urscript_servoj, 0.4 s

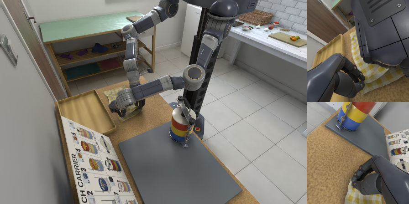R joints 2 64 -90 62 81 -44 -25, 480 138 41, 0 -2 -100, 19 98 -2, 0, tips 16 40 125, 23 48 124, 7 51 127, -10 42 56, -22 41 51. L joints 24 64 -79 38 102 -65 -79, 601 137 33, -1 1 -100, -16 99 2, 0, tips 15 -34 124, 23 -46 124, 5 -43 123, -11 -42 56, -22 -42 51. Torso joints 580. Base. Camera 772 743 707, -38 -61 -69, -86 51 2
servoj([0.0426, 1.1122, -1.5710, 1.0773, 1.4092, -0.7711, -0.4287]) # right
rq_move(255) # right
set_thumb([0.016, 0.040, 0.125]) # right
set_index([0.023, 0.048, 0.124]) # right
set_middle([0.007, 0.051, 0.127]) # right
set_ring([-0.010, 0.042, 0.056]) # right
set_little([-0.022, 0.041, 0.051]) # right
servoj([0.4240, 1.1228, -1.3857, 0.6681, 1.7861, -1.1382, -1.3767]) # left
rq_move(255) # left
set_thumb([0.015, -0.034, 0.124]) # left
set_index([0.023, -0.046, 0.124]) # left
set_middle([0.005, -0.043, 0.123]) # left
set_ring([-0.011, -0.042, 0.056]) # left
set_little([-0.022, -0.042, 0.051]) # left
set_torso([0.580])
set_base([0.000, 0.000, 0.0000])

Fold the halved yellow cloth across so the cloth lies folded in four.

set_thumb([0.017, 0.064, 0.114]) # right
set_index([0.021, 0.043, 0.121]) # right
set_middle([0.005, 0.037, 0.120]) # right
set_ring([-0.010, 0.043, 0.056]) # right
set_little([-0.021, 0.042, 0.051]) # right
servoj([0.3868, 1.1157, -1.3935, 0.6356, 1.7660, -1.1184, -1.3688]) # left
set_thumb([0.018, -0.052, 0.117]) # left
set_index([0.020, -0.038, 0.121]) # left
set_middle([0.005, -0.037, 0.120]) # left
set_ring([-0.011, -0.043, 0.056]) # left
set_base([0.000, 0.000, -0.0001])
